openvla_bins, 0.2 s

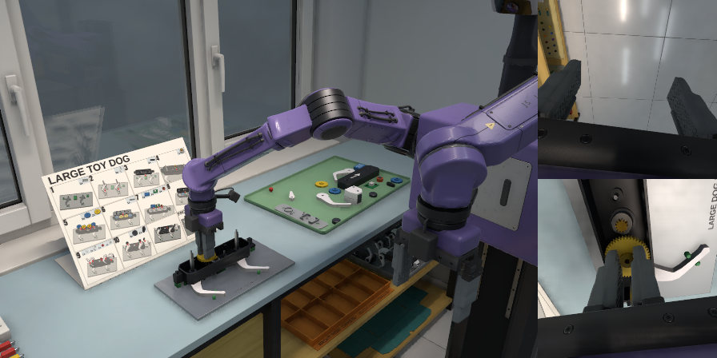R -159 183 1221, 1 91 41, 70 29 -65, 15. L 237 168 709, 1 91 41, 60 32 -73, 94. Base. Camera 1461, -1 -91 -41

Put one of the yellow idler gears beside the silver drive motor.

128 132 129 128 128 128 0 128 128 128 128 128 128 255 128 128 128
